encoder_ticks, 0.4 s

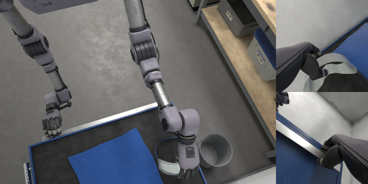R joints -6 -5 41 -3 80 -4, 396 -216 98, 98 1 -21, 21 1 98, 17, tips 15 32 124, 22 64 125, 5 64 125, -12 64 122, -31 61 109. L joints 34 2 61 20 -46 -16, 710 242 205, 23 -15 -96, -96 15 -25, 35, tips 15 -22 124, 23 -72 125, 5 -72 125, -13 -69 122, -32 -68 109. Torso joints 654. Base. Camera 755 48 1188, -38 13 -91, 30 95 1
1975,1991,2512,2012,2959,2005,17,15,32,124,22,64,125,5,64,125,-12,64,122,-31,61,109,2432,2071,2742,2275,1529,1871,35,15,-22,124,23,-72,125,5,-72,125,-13,-69,122,-32,-68,109,654,0,0,2048

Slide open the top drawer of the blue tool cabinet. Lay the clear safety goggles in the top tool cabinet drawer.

1901,1990,2577,2007,2961,2011,2,21,72,103,20,43,117,5,53,121,-12,59,120,-31,58,109,2365,2072,2912,2268,1425,1889,20,19,-63,107,21,-47,118,5,-58,121,-13,-62,120,-33,-67,109,654,0,0,2048
